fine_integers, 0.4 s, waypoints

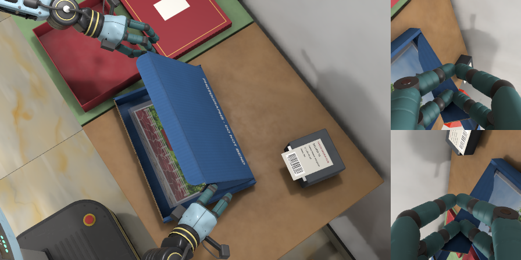R 506 -147 227, 81 31 -50, -48 -15 -86, 0, tips 18 -6 130, 19 7 130, -19 11 131, -19 -2 128. L 567 248 227, 68 -54 -50, 41 -29 87, 0, tips 19 6 130, 19 -7 130, -19 -9 131, -19 3 127. Base. Camera 364 -253 1221, 17 25 -95, 84 -54 1
50606,-14742,22674,-17778,12613,-6980,0,1819,-594,13016,1857,720,13008,-1857,1069,13057,-1857,-198,12793,56670,24752,22717,19094,9627,5222,0,1850,576,13031,1857,-731,13048,-1857,-923,13091,-1857,316,12715,0,0,0

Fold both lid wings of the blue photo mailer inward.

46723,-13733,18935,-17401,12403,-6469,0,1819,-380,13011,1857,383,12865,-1857,678,12962,-1857,-259,12933,52740,24873,18958,18710,9560,4722,0,1850,441,13008,1857,-378,12892,-1857,-549,12953,-1857,551,12884,2,0,-1
